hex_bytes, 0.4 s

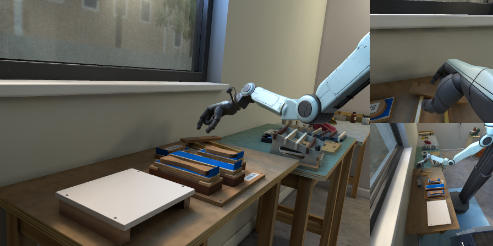R 109 263 1389, -50 82 -27, -48 0 88, 36, tips 20 19 149, 20 94 150, 8 53 90, -13 48 80. Base. Camera 304, 1 18 98, 100 -8 0

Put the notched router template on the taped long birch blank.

6B99877AA8937A472AB0B800800800800800800800800800800800800800800800
